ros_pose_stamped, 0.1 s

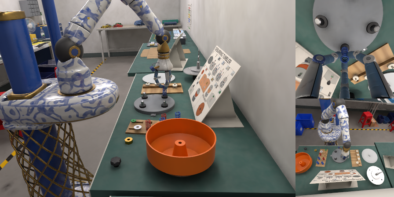R 441 233 90, 0 -1 -100, -36 93 0, 18, tips 0 -17 146, 15 8 146, -15 8 147. Base. Camera 454 -873 506, -9 91 -40, 100 7 -6
pose: {position: {x: 0.4407, y: 0.2332, z: 0.0895}, orientation: {x: 0.185, y: -0.983, z: 0.003, w: 0.000}}
gripper: {position: 0.0180}
thumb: {thumb_x: 0.0000, thumb_y: -0.0172, thumb_z: 0.1461}
index: {index_x: 0.0149, index_y: 0.0082, index_z: 0.1463}
middle: {middle_x: -0.0148, middle_y: 0.0081, middle_z: 0.1465}
base: {forward: 0.0000, left: 0.0000, turn_left: 0.000}

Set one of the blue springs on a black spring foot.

pose: {position: {x: 0.4408, y: 0.2333, z: 0.0833}, orientation: {x: 0.185, y: -0.983, z: 0.002, w: 0.000}}
gripper: {position: 0.0033}
thumb: {thumb_x: 0.0000, thumb_y: -0.0090, thumb_z: 0.1423}
index: {index_x: 0.0047, index_y: 0.0019, index_z: 0.1406}
middle: {middle_x: -0.0033, middle_y: 0.0016, middle_z: 0.1407}
base: {forward: 0.0000, left: -0.0001, turn_left: 0.000}
